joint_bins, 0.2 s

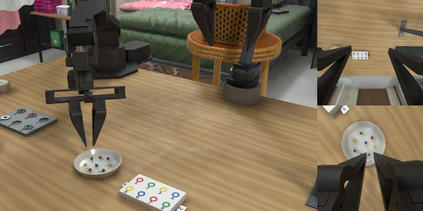R joints 42 33 79 3 48 162, 475 -91 47, 23 25 -94, 84 -53 7, 12. L joints 52 20 58 -1 104 55, 336 122 250, -1 3 -100, -5 100 3, 66. Camera 876 400 408, -71 -56 -42, -62 78 0

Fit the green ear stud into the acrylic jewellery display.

129 130 133 125 119 137 48 128 128 128 128 128 128 255
